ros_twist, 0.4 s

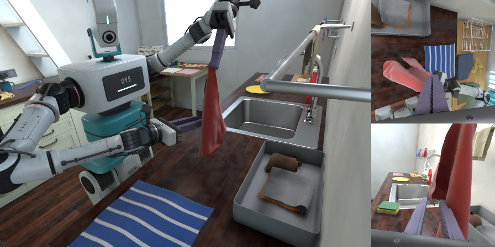R 455 33 1107, 34 94 -9, 94 -34 0, 28. L 514 50 1308, 2 -55 -84, 15 -83 54, 2. Base. Camera 823 -566 1444, -52 73 -44, 83 55 -6

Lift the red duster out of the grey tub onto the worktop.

right_twist: {linear: {x: 0.016, y: 0.050, z: -0.006}, angular: {x: 0.00, y: 0.00, z: 0.00}}
right_gripper: {position: 0.028}
left_twist: {linear: {x: 0.000, y: 0.000, z: 0.000}, angular: {x: 0.00, y: 0.00, z: 0.00}}
left_gripper: {position: 0.000}
cmd_vel: {linear: {x: 0.000, y: 0.000}, angular: {z: 0.000}}
